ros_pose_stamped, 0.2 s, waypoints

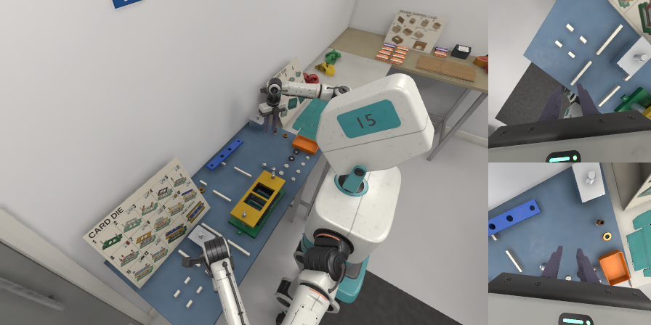R 519 -384 1012, -1 1 -100, -57 -82 0, 36. L 311 385 1001, 0 0 -100, 70 -71 0, 38. Base. Camera 126 569 1896, 33 -57 -75, -86 -51 2
right_pose: {position: {x: 0.5192, y: -0.3835, z: 1.0122}, orientation: {x: -0.955, y: 0.298, z: 0.005, w: 0.003}}
right_gripper: {position: 0.0358}
left_pose: {position: {x: 0.3112, y: 0.3848, z: 1.0013}, orientation: {x: 0.925, y: 0.379, z: 0.002, w: 0.000}}
left_gripper: {position: 0.0375}
base: {forward: 0.0000, left: 0.0000, turn_left: 0.000}

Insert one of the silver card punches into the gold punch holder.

right_pose: {position: {x: 0.5419, y: -0.4396, z: 1.0072}, orientation: {x: -0.940, y: 0.340, z: 0.001, w: 0.000}}
left_pose: {position: {x: 0.3111, y: 0.3847, z: 1.0010}, orientation: {x: 0.925, y: 0.379, z: 0.002, w: 0.000}}
